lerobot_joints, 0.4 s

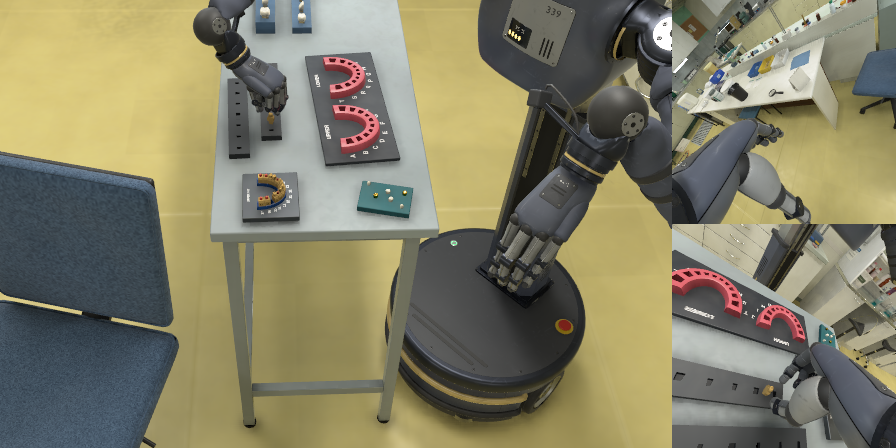R joints 85 71 -110 83 126 -82 -121, 406 -413 63, 0 0 -100, -54 84 0, 11, tips 15 28 125, 15 65 125, 7 44 74, -10 41 66, -22 39 60. L joints 60 48 -24 112 56 -108 34, 533 297 334, 0 0 -100, -100 0 0, 96, tips 15 12 123, 21 -106 124, 4 -106 125, -13 -107 122, -28 -104 102. Torso joints 744. Base. Camera 1223 611 1178, -47 -46 -75, -73 69 3
{"right_j1.pos": 85.3, "right_j2.pos": 70.6, "right_j3.pos": -110.3, "right_j4.pos": 82.7, "right_j5.pos": 126.1, "right_j6.pos": -82.0, "right_j7.pos": -121.0, "right_grip.pos": 12, "right_thumb_x.pos": 14.9, "right_thumb_y.pos": 27.8, "right_thumb_z.pos": 124.7, "right_index_x.pos": 15.1, "right_index_y.pos": 64.7, "right_index_z.pos": 125.4, "right_middle_x.pos": 6.6, "right_middle_y.pos": 43.8, "right_middle_z.pos": 74.1, "right_ring_x.pos": -9.9, "right_ring_y.pos": 40.6, "right_ring_z.pos": 65.8, "right_little_x.pos": -21.6, "right_little_y.pos": 39.4, "right_little_z.pos": 59.7, "left_j1.pos": 60.0, "left_j2.pos": 48.3, "left_j3.pos": -23.8, "left_j4.pos": 112.3, "left_j5.pos": 55.7, "left_j6.pos": -107.8, "left_j7.pos": 34.0, "left_grip.pos": 100, "left_thumb_x.pos": 15.0, "left_thumb_y.pos": 12.0, "left_thumb_z.pos": 123.1, "left_index_x.pos": 21.1, "left_index_y.pos": -105.7, "left_index_z.pos": 124.2, "left_middle_x.pos": 4.0, "left_middle_y.pos": -106.2, "left_middle_z.pos": 125.3, "left_ring_x.pos": -12.6, "left_ring_y.pos": -106.9, "left_ring_z.pos": 121.5, "left_little_x.pos": -28.2, "left_little_y.pos": -104.4, "left_little_z.pos": 102.2, "t1.pos": 744.3, "forward.pos": 0.0, "left.pos": 0.0, "turn_left.pos": 0.0}

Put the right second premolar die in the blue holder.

{"right_j1.pos": 84.9, "right_j2.pos": 70.6, "right_j3.pos": -110.3, "right_j4.pos": 82.6, "right_j5.pos": 126.1, "right_j6.pos": -81.7, "right_j7.pos": -121.2, "right_grip.pos": 12, "right_thumb_x.pos": 14.8, "right_thumb_y.pos": 27.6, "right_thumb_z.pos": 124.8, "right_index_x.pos": 15.1, "right_index_y.pos": 65.0, "right_index_z.pos": 125.6, "right_middle_x.pos": 6.7, "right_middle_y.pos": 43.8, "right_middle_z.pos": 73.6, "right_ring_x.pos": -9.9, "right_ring_y.pos": 40.6, "right_ring_z.pos": 65.8, "right_little_x.pos": -21.6, "right_little_y.pos": 39.5, "right_little_z.pos": 59.5, "left_j1.pos": 60.0, "left_j2.pos": 48.3, "left_j3.pos": -23.9, "left_j4.pos": 112.3, "left_j5.pos": 55.7, "left_j6.pos": -107.8, "left_j7.pos": 34.1, "left_grip.pos": 100, "left_thumb_x.pos": 15.0, "left_thumb_y.pos": 12.0, "left_thumb_z.pos": 123.1, "left_index_x.pos": 21.1, "left_index_y.pos": -105.7, "left_index_z.pos": 124.2, "left_middle_x.pos": 4.0, "left_middle_y.pos": -106.2, "left_middle_z.pos": 125.3, "left_ring_x.pos": -12.6, "left_ring_y.pos": -106.9, "left_ring_z.pos": 121.5, "left_little_x.pos": -28.2, "left_little_y.pos": -104.4, "left_little_z.pos": 102.2, "t1.pos": 744.3, "forward.pos": 0.1, "left.pos": -0.1, "turn_left.pos": 0.0}
